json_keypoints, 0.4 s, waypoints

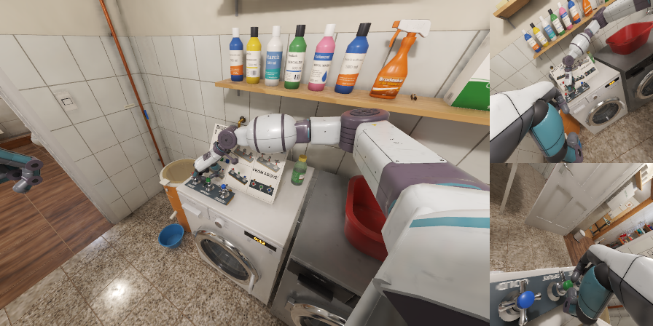R 758 -261 89, 22 -8 -97, 37 93 1, 5, tips 25 40 133, 27 75 135, 9 55 79. L 581 179 398, 0 0 -100, -35 94 0, 28, tips 24 -24 133, 25 -92 135, 9 -54 93. Base. Head -37 37. Camera 178 -52 623, 64 -48 -60, -60 -80 0
{"right": {"points": [732.2, -251.3, 206.0, 753.8, -272.0, 89.1, 762.8, -249.1, 89.3], "thumb": [24.6, 39.8, 133.4], "index": [26.8, 74.5, 135.0], "middle": [8.8, 55.2, 79.4]}, "left": {"points": [581.2, 179.0, 518.1, 572.3, 202.0, 398.2, 589.1, 156.7, 398.1], "thumb": [24.0, -24.3, 133.5], "index": [24.6, -91.6, 134.8], "middle": [8.6, -54.4, 92.5]}, "base": [0.0, 0.0, 0.000], "head": [-0.641, 0.643]}

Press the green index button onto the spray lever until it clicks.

{"right": {"points": [725.0, -251.2, 235.9, 744.3, -279.4, 119.2, 758.2, -243.7, 119.2], "thumb": [24.5, 29.6, 134.4], "index": [25.6, 86.4, 135.0], "middle": [8.7, 54.1, 89.2]}, "left": {"points": [581.3, 179.3, 519.1, 573.4, 203.2, 399.3, 590.1, 157.0, 399.0], "thumb": [24.1, -24.3, 133.5], "index": [24.4, -91.7, 135.6], "middle": [8.6, -54.7, 92.2]}, "base": [-0.1, -0.2, 0.000], "head": [-0.624, 0.639]}
